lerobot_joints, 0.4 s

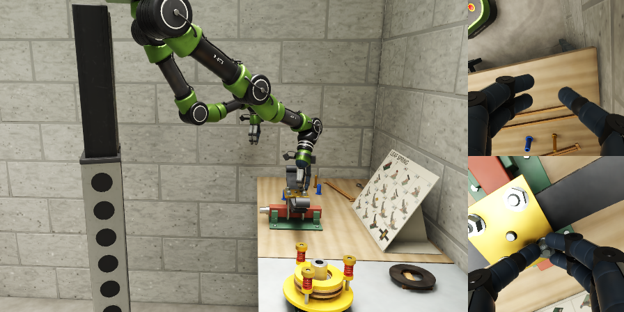R joints -21 51 18 -16 -103 -25, 615 -37 981, 3 3 -100, 68 73 4, 6, tips 0 -14 144, 12 8 144, -12 10 146. L joints 24 24 81 -18 -71 -151, 602 482 1069, -2 -3 -100, 61 79 -3, 25, tips 0 22 146, 12 -21 146, -12 -21 146. Torso joints 830. Base. Camera -45 -1309 1435, 28 93 -23, 96 -28 1
{"right_j1.pos": -21.5, "right_j2.pos": 50.8, "right_j3.pos": 18.2, "right_j4.pos": -15.6, "right_j5.pos": -103.2, "right_j6.pos": -24.7, "right_grip.pos": 5, "right_thumb_x.pos": 0.0, "right_thumb_y.pos": -14.1, "right_thumb_z.pos": 143.7, "right_index_x.pos": 11.5, "right_index_y.pos": 7.7, "right_index_z.pos": 144.1, "right_middle_x.pos": -11.5, "right_middle_y.pos": 10.1, "right_middle_z.pos": 146.4, "left_j1.pos": 23.5, "left_j2.pos": 23.9, "left_j3.pos": 80.7, "left_j4.pos": -18.1, "left_j5.pos": -70.8, "left_j6.pos": -150.7, "left_grip.pos": 20, "left_thumb_x.pos": 0.0, "left_thumb_y.pos": 21.6, "left_thumb_z.pos": 145.5, "left_index_x.pos": 11.5, "left_index_y.pos": -20.6, "left_index_z.pos": 146.3, "left_middle_x.pos": -11.5, "left_middle_y.pos": -21.0, "left_middle_z.pos": 146.4, "t1.pos": 829.9, "forward.pos": 0.0, "left.pos": 0.0, "turn_left.pos": 0.0}

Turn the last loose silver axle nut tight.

{"right_j1.pos": -20.6, "right_j2.pos": 53.8, "right_j3.pos": 12.1, "right_j4.pos": -10.6, "right_j5.pos": -102.4, "right_j6.pos": -15.9, "right_grip.pos": 0, "right_thumb_x.pos": 0.0, "right_thumb_y.pos": 21.4, "right_thumb_z.pos": 119.8, "right_index_x.pos": 11.5, "right_index_y.pos": -14.8, "right_index_z.pos": 130.3, "right_middle_x.pos": -11.5, "right_middle_y.pos": -22.8, "right_middle_z.pos": 127.6, "left_j1.pos": 23.5, "left_j2.pos": 24.2, "left_j3.pos": 80.6, "left_j4.pos": -18.1, "left_j5.pos": -71.1, "left_j6.pos": -150.7, "left_grip.pos": 20, "left_thumb_x.pos": 0.0, "left_thumb_y.pos": 21.7, "left_thumb_z.pos": 145.2, "left_index_x.pos": 11.5, "left_index_y.pos": -20.5, "left_index_z.pos": 146.3, "left_middle_x.pos": -11.5, "left_middle_y.pos": -21.3, "left_middle_z.pos": 146.4, "t1.pos": 827.5, "forward.pos": 0.1, "left.pos": 0.0, "turn_left.pos": 0.0}
